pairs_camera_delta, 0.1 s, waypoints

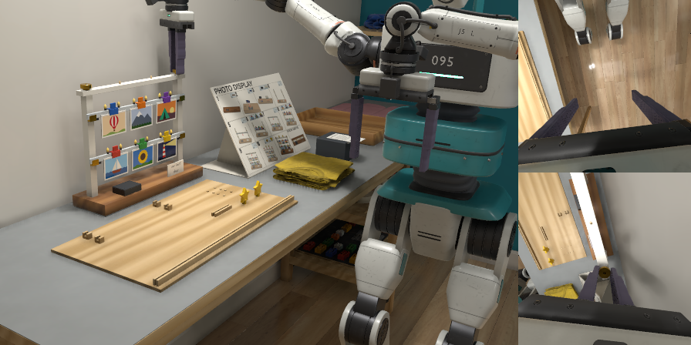R -240 -304 1673, -3 95 32, -56 -28 78, 27. L 249 -28 1101, -3 95 31, 85 19 -49, 128. Base. Camera 574, 3 -95 -31

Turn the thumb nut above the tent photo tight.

R: position x=+0 y=+1 z=+0 rotation rx=-0.1 ry=+18.4 rz=+6.4 grip=+21 | L: position x=+0 y=+0 z=+0 | base forward=+0 left=+0 turn_left=+0.0
